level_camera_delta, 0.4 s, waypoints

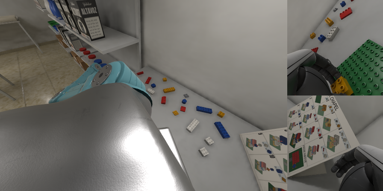R 449 345 -289, 0 100 0, 88 0 48, 51, tips 15 14 124, 21 80 125, 4 79 125. L -203 539 534, 1 100 -1, -95 0 -30, 26, tips 15 -26 124, 24 -67 125, 6 -67 125. Base. Head 78 49. Camera 583, 0 75 66, 100 0 0

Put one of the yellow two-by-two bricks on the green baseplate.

R500500500500500500501t500499500i500500500m500500500 L499504500500500501485t503474491i498514496m499512495 B500500500
